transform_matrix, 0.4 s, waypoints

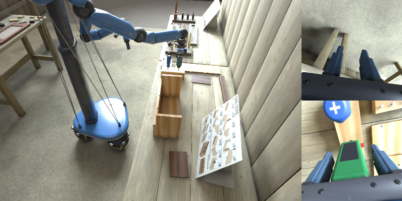R 694 -128 155, 0 0 -100, 33 95 0, 80. L 328 238 120, 13 1 -99, 0 100 1, 36. Base. Camera 236 -1377 993, 13 71 -69, 98 -18 -1
right matrix: -0.945 0.326 -0.002 0.694 0.326 0.945 0.002 -0.128 0.003 0.001 -1.000 0.155; gripper: 0.080
left matrix: -0.992 -0.003 0.125 0.328 -0.001 1.000 0.015 0.238 -0.125 0.015 -0.992 0.120; gripper: 0.036
base: 0.000 0.000 0.000

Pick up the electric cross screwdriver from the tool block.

right matrix: -0.943 0.332 0.004 0.694 0.332 0.943 -0.002 -0.128 -0.004 0.000 -1.000 0.155; gripper: 0.040
base: 0.000 -0.001 0.000
